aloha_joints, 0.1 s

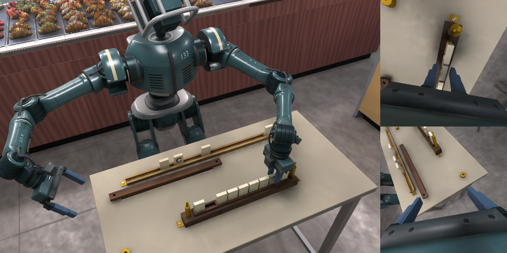R joints 66 77 -56 75 -59 87 -72, 473 -441 1036, 22 61 -76, 94 -34 0, 110. L joints 79 31 -77 67 -101 93 125, 579 215 931, 0 0 -100, 100 0 0, 30. Torso joints 399. Base. Camera 1137 -306 1834, -69 26 -67, 37 93 -3
[1.381, 0.538, -1.342, 1.172, -1.767, 1.625, 2.184, 0.27, 1.159, 1.342, -0.978, 1.310, -1.035, 1.522, -1.259, 1.00, 0.399, 0.000, 0.000, 0.000]

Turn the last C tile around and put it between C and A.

[1.386, 0.538, -1.340, 1.173, -1.764, 1.631, 2.185, 0.27, 1.159, 1.343, -0.978, 1.310, -1.035, 1.522, -1.259, 1.00, 0.399, 0.000, 0.000, 0.000]
